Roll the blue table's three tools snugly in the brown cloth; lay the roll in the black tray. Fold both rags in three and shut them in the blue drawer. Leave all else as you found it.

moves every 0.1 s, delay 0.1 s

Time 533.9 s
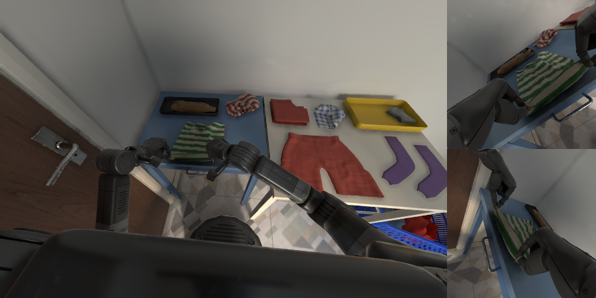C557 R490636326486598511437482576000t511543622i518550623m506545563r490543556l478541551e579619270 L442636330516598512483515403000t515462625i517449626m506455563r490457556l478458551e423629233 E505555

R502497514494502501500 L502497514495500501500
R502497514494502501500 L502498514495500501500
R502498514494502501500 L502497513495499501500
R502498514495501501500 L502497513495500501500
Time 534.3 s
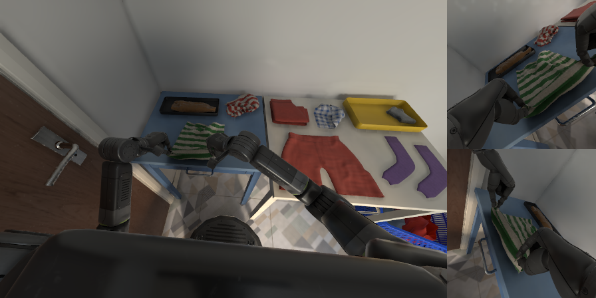C557 R490635330485599504439487578000t511543622i518550623m506545563r490543556l478541551e578617274 L443635335515599505483508402000t515462625i517449626m506455563r490457556l478458551e422629243 E505555

R502500513495501501500 L502499513495500501500
R502501513495502501500 L502501514495500501500
R502502513494502501500 L502503513495500501500
R502503513494502500500 L501503513495500501500
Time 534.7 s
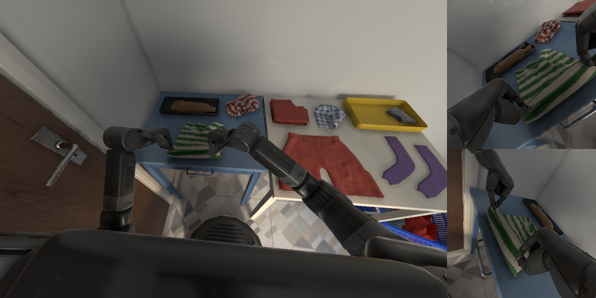C557 R490635335484599497441492580000t511543622i518550623m506545563r490543556l478541551e576615278 L443635340514599498483501401000t515462625i517449626m506455563r490457556l478458551e421628252 E505555

R502503513495502500500 L501503513495500501500
R502503513495502501500 L502502513496500501500
R502504511495502501500 L502504511496500501500
R502505510495501501500 L502505509496500501500
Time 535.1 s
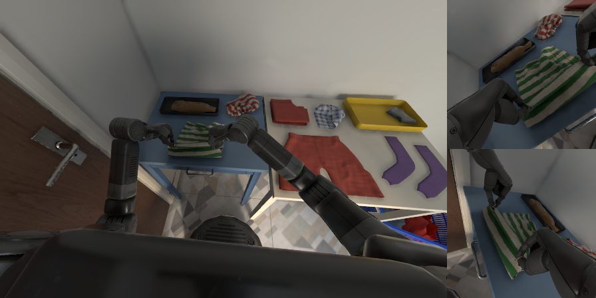C557 R491636340483598490443498582000t511543622i518550623m506545563r490543556l478541551e574613281 L444636345513599492483494402000t515462625i517449626m506455563r490457556l478458551e422627259 E505555

R502506508495501500500 L502505508496500501500
R502506508495502500500 L501505508496500501500
R502506508496502500500 L501506508496500501500
R501506508496502501500 L501506508496500501500
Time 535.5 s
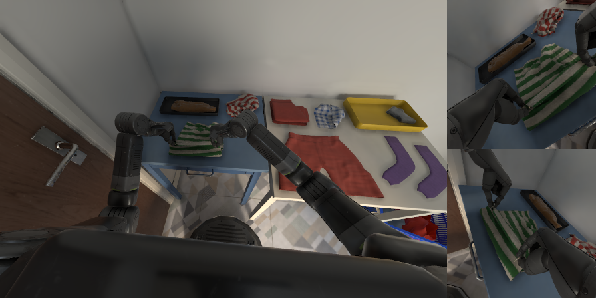C557 R491639344483597483444504583000t511543622i518550623m506545563r490543556l478541551e571611283 L444639348512598486483488402000t515462625i517449626m506455563r490457556l478458551e422625264 E505555

R501507507496502501500 L502507507496500501500
R501508505496502501500 L502508505496500501500
R502509504496502500500 L501509504496500501500
R502508503496502500500 L501508503497500500500
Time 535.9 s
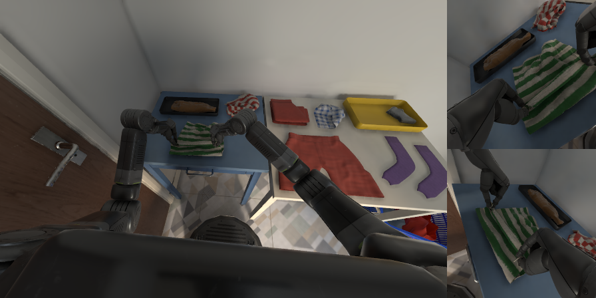C557 R491642346481596479446508584000t511543622i518550623m506545563r490543556l478541551e569611284 L444642351511598481484483403000t515462625i517449626m506455563r490457556l478458551e423624268 E505555

R501505502497502500500 L501505502
hold
hold
hold
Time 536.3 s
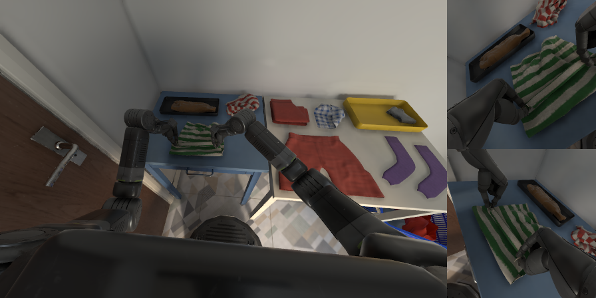C557 R491645347481595474448512585000t511543622i518550623m506545563r490543556l478541551e568611284 L444645352511597478483480404000t515462625i517449626m506455563r490457556l478458551e423624269 E505555

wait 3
R501498498
hold
hold
R501499499
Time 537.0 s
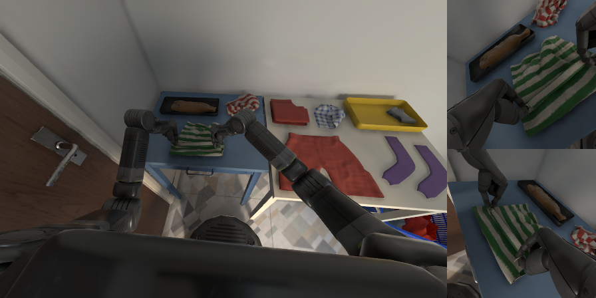C557 R491644347481595475448512585000t511543622i518550623m506545563r490543556l478541551e568611284 L444645352511597478483480403000t515462625i517449626m506455563r490457556l478458551e423624269 E505555

hold
Rt505509497i500492497 Lt505465482i507532481m500500501r500500501l500501501
R501499500t505499500i499502500m500499505r500500503l500499501 L500498500t502482492i503515492m500501505r500502503l501502503
Rt505489502i498512502m500498506r500496506l501498505 Lt501502498i499492500m500501509r500503506l501502506
Rt505485502i497516502m500499506r500498505l501498508 Lt500510500i498486500m500499507r500501505l501502507
Rt504486502i498514501r500499506 L501499500t500512500i498485500m500499504r500500503
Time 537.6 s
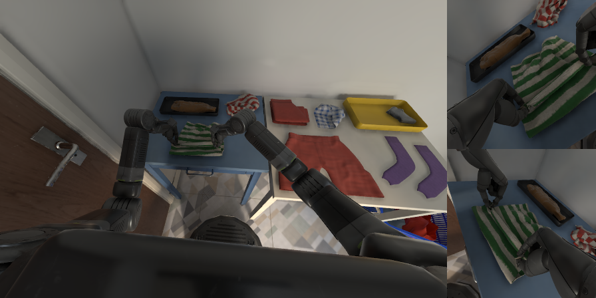C557 R492645347481595475448512585000t514536623i517558625m506543568r490541561l479540554e568611284 L444645352511597478483480403000t515462623i516445625m506456570r490460561l479460555e423624270 E505555

Rt501493501i499506500m500500502r500500504 Lt500509501i499491500m500500502r500500502
Rt500498500m500500502r500500502 Lt500503500i500498500r500500502l500500501
Ri500499500m500500502r500500502 Lm500501501r500500502l500500501
Rm500500502r500500501 Lt500499500m500501501r500500502
Rm500500502
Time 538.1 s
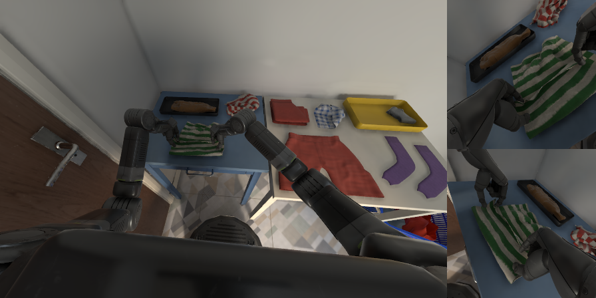C557 R492644347481595475448512585013t515527624i515567625m506543572r490540566l479539559e568611284 L444645353511597478483480403012t515473624i515435625m507456573r490459565l478461559e423624270 E505555

R501499500m500500502 L501499500m500500501
Lr500500501
R500499501 L500498501
hold
R500498500501500500500t500494500i500507500 Lt500506500i500494500
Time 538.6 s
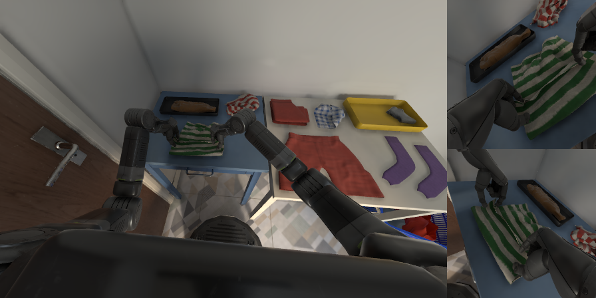C557 R491645348481595475448512585013t515527624i515566625m507543574r490540566l479539559e568610285 L444645353511597478483480404012t515472624i515435625m507456574r490459566l478461560e423623270 E505555

R501497500503501498500t500493500 L500498500502500500500t500507500i500493500
R501497500506502497500t500495500 L500497501504500500500
R501497500506502496500 L500496501505500500500
R501497500506502497500 L500496501505500500500
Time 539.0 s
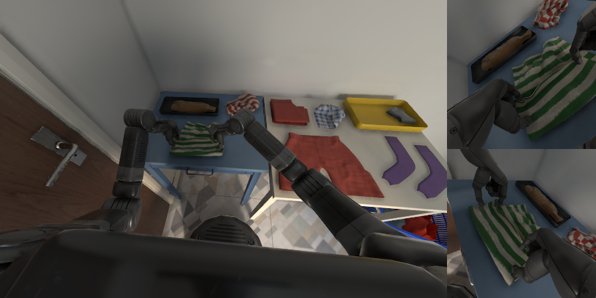C557 R492644349483596480450509586022t515521624i515573625m506543574r490540566l479539559e568611284 L444644354511598481483483403021t515478624i515428625m507456574r490459566l478461560e423624270 E505555

R501496501506502497500e503499501 L499496501505500500500
R501494501506503497500 L499494501506500499500
R502491500505504498500 L499491500506500499500
R502489500504504500500 L500489500506500499500
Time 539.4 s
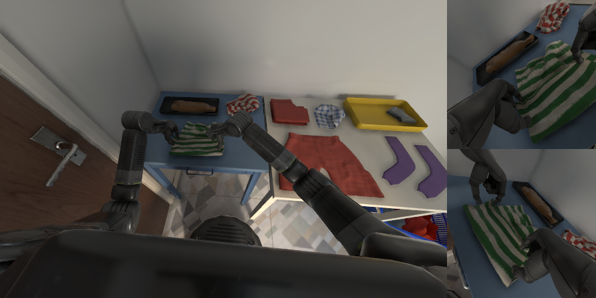C557 R492643350487598488453505588023t515520624i515573625m506543574r490540566l479539559e569610284 L443643355512599488483490402022t515479624i515428625m507456574r490459566l478461560e423624267 E505555

R503489499504505501500 L499487500506500499500
R503488500504505501500 L499488499506500499500
R503488500504505500500 L499487499506500499500
R502488500504505500500 L500488499505500499500
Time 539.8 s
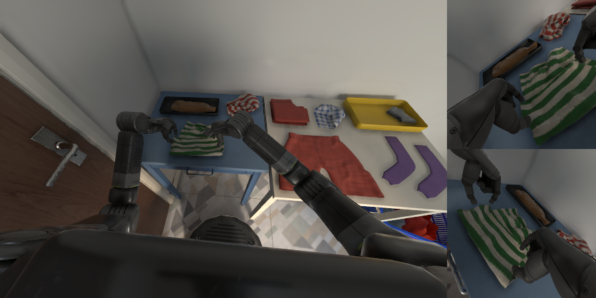C557 R492638350485599494459500591023t515520624i515573625m506543574r490540566l479539559e570611283 L443638355513599496483498401022t515479624i515428625m507456574r490459566l478461560e422625265 E505555

R502488500505505500500 L500487500505500499500
R502491500504504501500 L500490500504500499500
L500494500503500500500
R501498499500501500500
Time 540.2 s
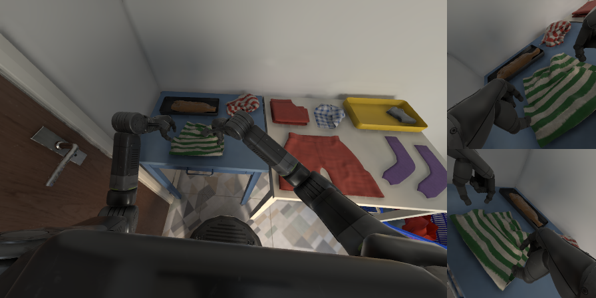C557 R493635351485599500465494593023t515520624i515573625m506543574r490540566l479539559e570612283 L442634356514599502483504401022t515479624i515428625m507456574r490459566l478461560e422625264 E505555

hold
hold
R501500511497501499500t500503500i500498500 L504500510497501500500t500497500i500502500
R501501522494503498500t500504500i500497500 L508501521495501501500t500496500i500503500
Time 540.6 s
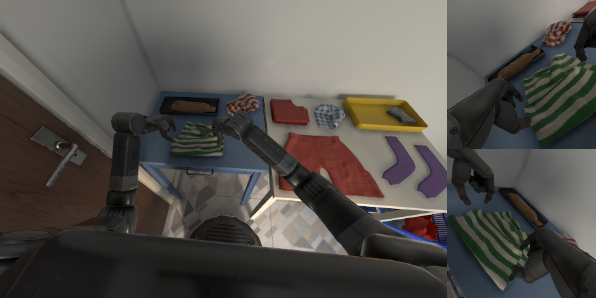C557 R493635351485599500465495594022t515521624i515573625m506543574r490540566l479539559e570612283 L442635356514599502483505402022t515479624i515428625m507456574r490459566l478461560e422625264 E505555

R501501530492504498500t501515497i501486497m500500498r500500498l500500499 L510501529494502501500t501487498i501512498m500500498r500500498l501500498
R501501529492504498500t500501500i500499500m500501500r500499500l500500501 L510503528494502502500t500498500i500501500m499500500r500501500l501500500
R502500529493504498500t501510498i501490498m500500499r500500499l500500499 L510502527493502501500t500503500m500500501r500500501
R502500528493504498500t499494501i499504501m500500501r500500501l500500501 L511501527493502502500i499496501m500500501r500500501l500500501
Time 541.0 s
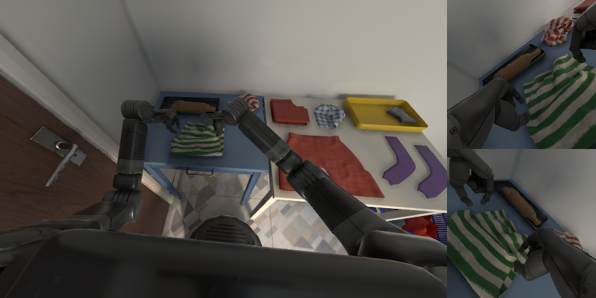C557 R493636361488599490470506595011t516529623i516566624m507544573r490540565l479539559e564606289 L446636366512599493481496402012t515471624i516433625m506456574r490460565l479461559e424621275 E505555

R501501528493503498500i499504501e483472522 L510500527494502501500
R501501528493503498500e483466524 L510501527495502501500
R501500528493504497500e481462523 L510502527494502501500
R501500527493504498500e475461521 L510502527494502502500
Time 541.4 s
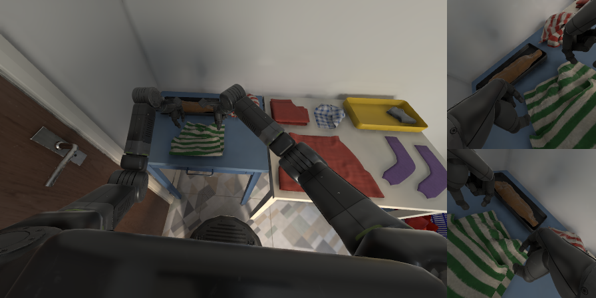C557 R494637372490597480475517595016t515525624i515569625m507543574r490540566l479539560e556596298 L449637377511598484478486403017t515476624i515431625m506456574r490460566l479461560e428614288 E505555

R502500524494504498500e471463517 L508501523495502502500
R502500522495503498500e466463512 L507500519496501501500
R501500517496503498500e459461508 L507500516497501501500
R501502510497502499500 L505503511498501501500
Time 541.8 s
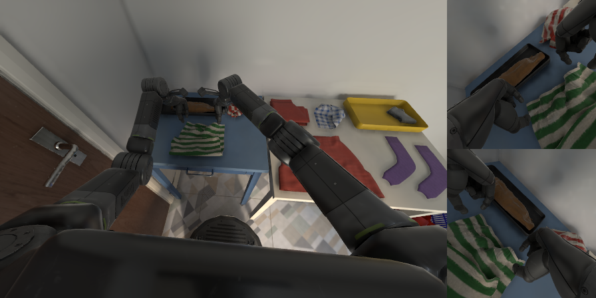C557 R493637381492596472479526594017t515524624i515569625m507543574r490540566l479539560e546581304 L452638385509597476476479405017t515476624i515431625m506456574r490460566l479461560e432605298 E505555

R502505503 L503505504
R502509498 L502508498500500500500
R501508497 L503508497
R501508497 L503509498
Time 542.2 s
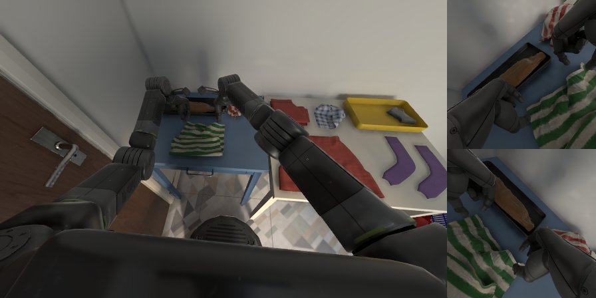C557 R494640384492595470481528594017t515524624i515569625m507543574r490540566l479539560e535573305 L453641387508596474475477406017t515476624i515431625m506456574r490460566l479461560e434602301 E505555

R500508496 L502508498
R500505497 L501505499
R501502497e502503500
Re504503501 L501499499
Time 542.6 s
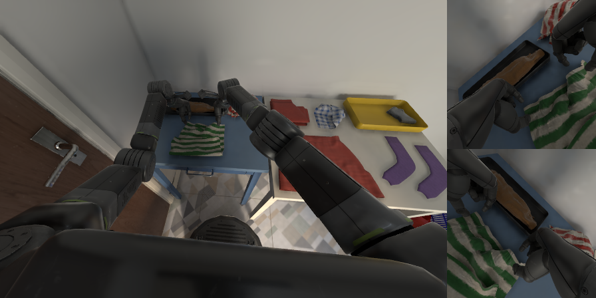C557 R493643383492595470481528594017t515524624i515569625m507543574r490540566l479539560e532572304 L454644387508596475476477406017t515476624i515431625m506456574r490460566l479461560e435604300 E505555

hold
hold
hold
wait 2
R500500498501500502500 L501500498
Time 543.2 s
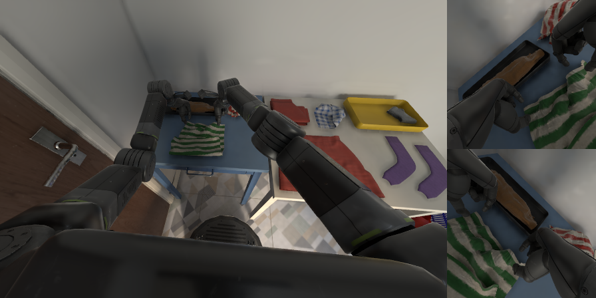C557 R493642383492595470481528594017t515524624i515569625m507543574r490540566l479539560e533573304 L454644387508596475476477406017t515476624i515431625m506456574r490460566l479461560e434604300 E505555

R500502498501500504500 L501502498
R500504498501500505500 L501503498
R499504498501500506500 L501503498
R498504497501500506500 L500503498
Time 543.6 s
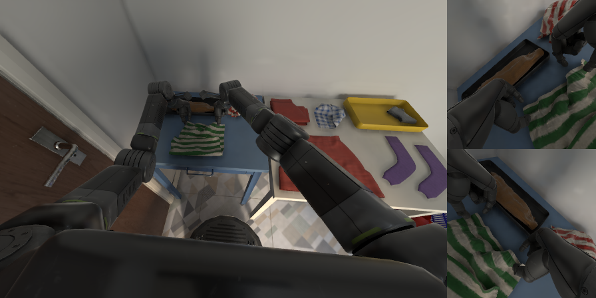C557 R493644383487595471480526594017t515524624i515569625m507543574r490540566l479539560e537575304 L454645387508596475476477406017t515476624i515431625m506456574r490460566l479461560e434604300 E505555

R499504497501500506500 L500503498
R500504497501500506500e512507500 L501502498
R500503496501500505500e512506500 L501502498
R501501495501500503500e514506500 L501500496501500500500
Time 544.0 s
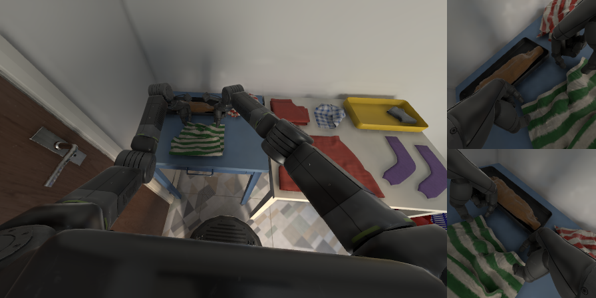C557 R491646383480594472478523595017t515524624i515569625m507543574r490540566l479539560e541579304 L454647386508596475476477406017t515476624i515431625m506456574r490460566l479461560e434605300 E505555

R500499493e513506499 L500499495
R501499492e513505500 L499498494
R501499492e512504499 L500498494
R501499492e512503500 L500499494
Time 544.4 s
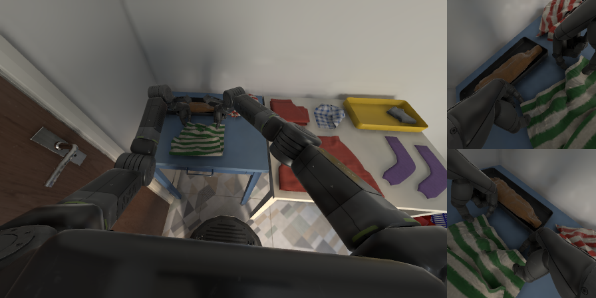C557 R491647381478594473477522595017t515524624i515569625m507543574r490540566l479539560e547582304 L453647385508597475476478406017t515476624i515431625m506456574r490460566l479461560e434606298 E505555

R502498492e511502500 L500499494
R501498493e509500500 L500499495
R501498495
hold
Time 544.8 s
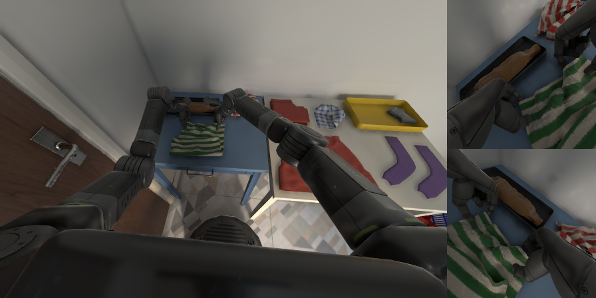C557 R491647378478594473477522595017t515524624i515569625m507543574r490540566l479539560e552583304 L453647383508597475476478406017t515476624i515431625m506456574r490460566l479461560e433608296 E505555

L500498498
hold
hold
hold
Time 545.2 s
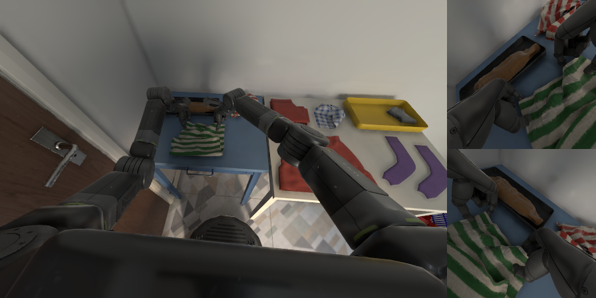C557 R491647378478594473477522595017t515524624i515569625m507543574r490540566l479539560e552583304 L453647383508597475476478406017t515476624i515431625m506456574r490460566l479461560e433608296 E505555

Rt500501500i500498500 L501499500t500499500i500502500
R501499499t501508499i501491498m500500499r500500499l500500499 Lt501492499i501508498m500500499r500500499l500500499
Rt500502500i500498500m500500501r499500500 Lt500498500i500502500m499500500r499500500l500499500
Rt501506499i501494499m499500500r500500499 Lt500495499i500505499m500500499r500500499
Rt501513497i502488497m500500497r500500497l501500498 L501498499t500489497i501512497m500500497r500500497l500500498
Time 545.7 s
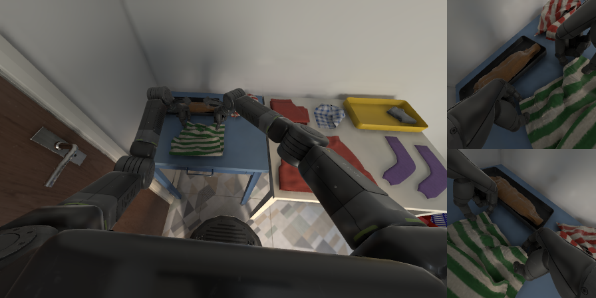C557 R491647378478594473477522595011t515528624i516565625m507543574r490540566l478539559e552583304 L453647383508597475476478406011t516472624i516435625m506457574r490460566l479461559e433608296 E505555

R500499499t500498501i500502501m500501500r500500501l501500500 Lt500502500i500499500m500500501r500500501l500501500
Rt500503499i500497499m500501500r500500501e498495502 L501498500t501495499i501504499m500500501r500499500l501500499
Rt499494502i498506502m500500502r500500502 Lt500505502i499494502m500500502r500500502l501500501
R502498500l500500501 L501499500t500497500i500503500m500500499r500500499
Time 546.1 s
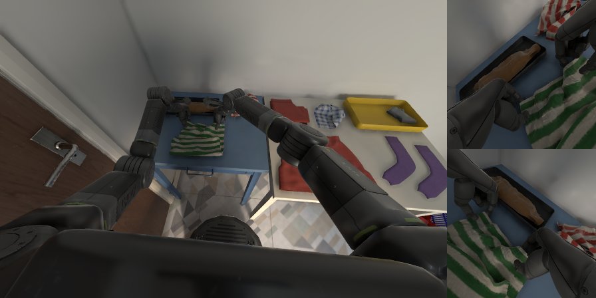C557 R491647378478594473477522595003t516533623i516560624m506544573r490540565l479539559e552583304 L453647383508597475476478406003t516467622i516441624m506457574r490459565l479461559e433608296 E505555

Lt500490498i501511497m500500497r500500497l500500498
Lt499503501i499497501m500500501r500500501l500500501
Rt500501500i500499500 Lt499505502i499494502m500500502l500500501
Rt500504499i500496499 Lt500505502i499493502r500500502
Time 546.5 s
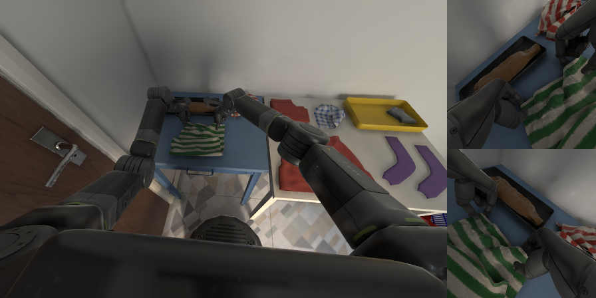C557 R491647379478594473477522595009t515529624i515564626m506543574r490540566l479539560e552582305 L453647383508597475475478406001t515465623i516442624m506457573r490460565l479461559e433607297 E505555

R500499499t501508498i501492498m500500498r500500498l500500498 Lt500501501
Rt500504500i501495500m499500500r500501500l500500499e497495502 L501499500t500494500i500504500
R500499500i500498501m500500501r500500501l500500501 Lt500494500
Rt499501501i500498501r500500501l500500501 Lt500494500i500505500
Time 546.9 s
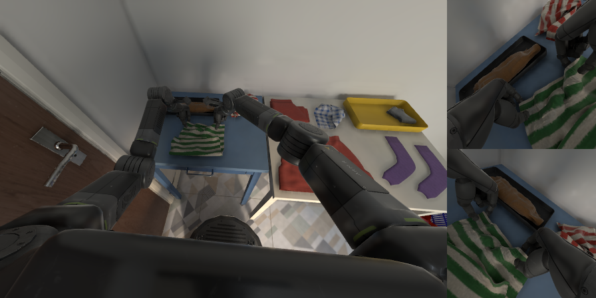C557 R491647379478594473477522595000t515535624i516557625m506543573r490540565l479539559e552581305 L453648384508597475476478406002t515466625i516440625m506456574r490460566l479461559e433607297 E505555

Rt500503500i500496500 Lt500495500i501505500
Rt500504500i501495500 Lt500495500i501505500
Rt500504500i501495500 Lt500495500i501505500
Rt500504500i501495499 Lt500493499i501506499
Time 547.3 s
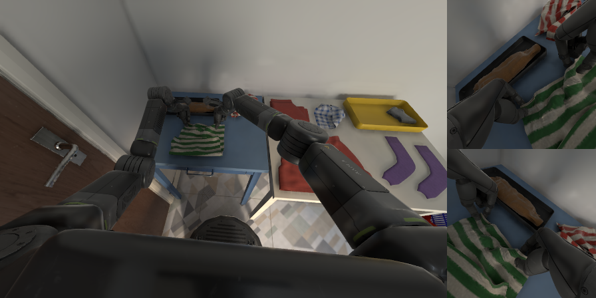C557 R491647379478594473477522595000t515538624i516554626m506543574r490540566l478539560e551581305 L453648384508597475475478406000t515461625i516445626m506456574r490460566l479461559e433607297 E505555

Rt500504500i501494498 Li501507498
Rt500506500 Lt500494499i500505499
Ri500497499 Lt502482493i503519493m500500498r500500498l500500499
Rt501516494i502485494m500500498r500500498l501500499 Lt504469485i506532484m500500497r500500497l500500497
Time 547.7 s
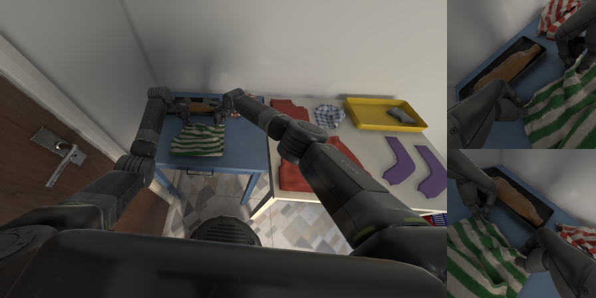C557 R491647379478594473477522595000t515538626i517553626m506543574r490540566l478539560e551581305 L453648384508597475476478406000t515460626i516445627m506457574r490460566l479461559e433607297 E505555

Rt503529486i505471486m500500497r500500497l501500497 Lt505461478i508540477m500500497r500500497l501500497
Rt505537479i508462478m500500497r500500497 Lm500500497r500500497
Rm500500497r500500497l501500497 Lm500500497r500500497l501499498
Rm500500497r500500497 L501498500i508538478m500500497r500500497l501499498
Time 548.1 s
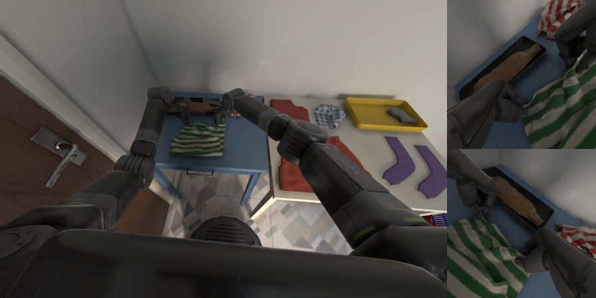C557 R491647379478594473477522595000t515540625i517551626m506544571r490540563l479539557e551581305 L453648384508597475475478406000t515460625i516447626m506456570r490460562l479461556e433607297 E505555

Rm500500497r500500497l500500498 Lm500500497r500500497l500500498
R501499500t505537480m500500497r500500497l500500498e498496502 Lm500500497r500499497l500500498
Rm500500497l500500498e497495502 L501499500m500500497l500500498
Rm500500497r500501497l500501498 Lm500500497r500499498l500499498
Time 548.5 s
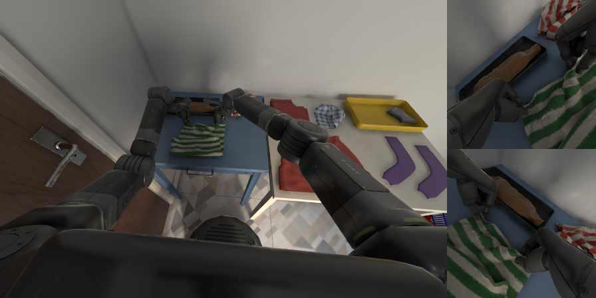C557 R491647379478594473477522595000t515540625i517551626m507544567r490540560l479539554e551580305 L453647384508597475475478406000t515460625i516447626m506456566r490459558l479460553e433607297 E505555

Rm500500497l500501498
Lm500499498r499499498l500499499
Rm500501498r500501499l500501499 Ll500499499
Lr500499499
Rm500501499r499501499l500501499 Lr500499499
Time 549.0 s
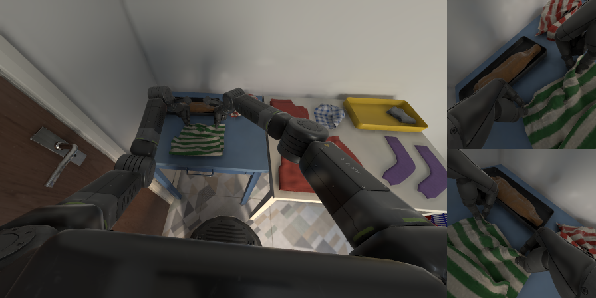C557 R491647379478594473477522595000t515540625i517551626m507545563r490541557l478541551e551579305 L453648384508597475475478406000t515460625i516447626m506455563r490458556l478458551e434607297 E505555

Rr499501499
Rr500502499
hold
Rr500501500
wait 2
R501495499501500500500 L500495499501500500500
R501492498502500501500 L499492498502500499500
R501489498503501501500 L499489497503500498500
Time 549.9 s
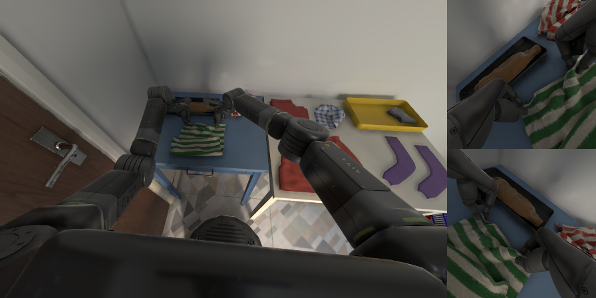C557 R491647379478594473477522595000t515540625i517551626m507545563r490543556l478541551e551579305 L453647384508597476475478406000t515460625i516447626m506455563r490457556l478458551e433607297 E505555

R502490497504501501500 L498489496503500498500
R501490497 L498489497503500498500
R502491497503500501500 L498490498502499498500
R501490498503500501500 L498490498502499498500
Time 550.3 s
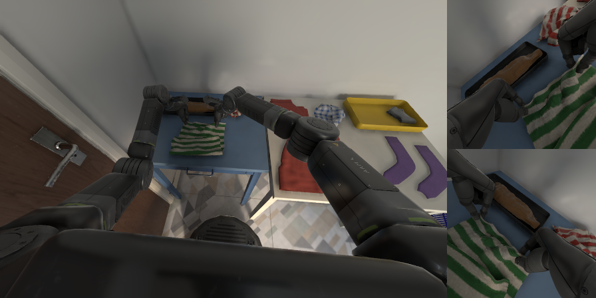C557 R491643379477595477478517596000t515540625i517551626m507545563r490543556l478541551e557579306 L452643384511597480475483405000t515460625i516447626m506455563r490457556l478458551e432609295 E505555

R502490498503500501500 L498490498502500498500
L499493498502500499500
hold
hold
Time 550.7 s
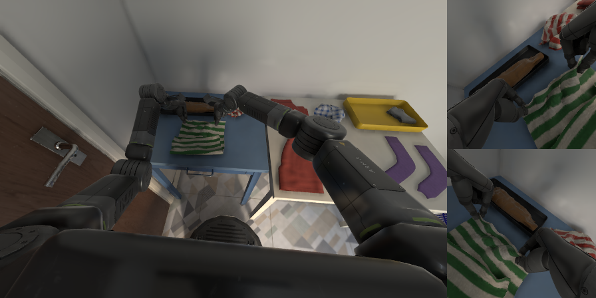C557 R491640379476595480477514596000t515540625i517551625m507545563r490543556l478541551e561578306 L452640383513598482475486404000t515460625i516447626m506455563r490457556l478458551e431609294 E505555

L501498499
hold
R501498498501500500500 L501497499501500500500
R501496498502500500500 L499496498502500500500
R501495497503500501500 L497494497503500499500
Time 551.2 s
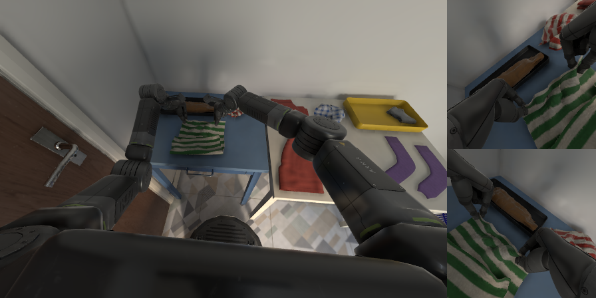C557 R491640378476595481477514596000t515540625i517551625m507545563r490543556l478541551e561578306 L452640383513598483475486404000t515460625i516447626m506455563r490457556l478458551e431609294 E505555

R501494497504500501500 L496493497503499499500
R501495497504500501500 L496494497503499499500
R502495497503500501500 L497494497503499499500
R501495497503500501500 L497494497503499499500
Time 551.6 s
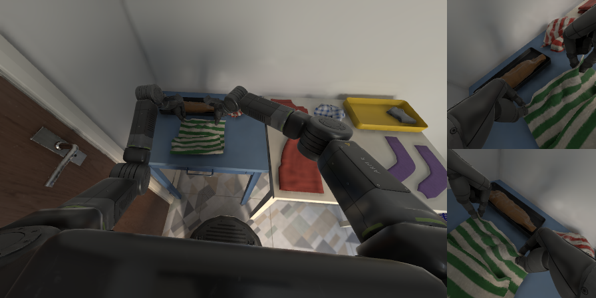C557 R491639378475596485477509597000t514540625i517551625m507545563r490543556l478541551e564578306 L450638383515598487476491403000t515460625i516447626m506455563r490457556l478458551e429611292 E505555

R501495497503500501500 L497494497503499499500
R501494497504500501500 L496494497503499500500
R501494497504500501500 L496494497504500500500
R501495497503500501500 L496493497504500499500
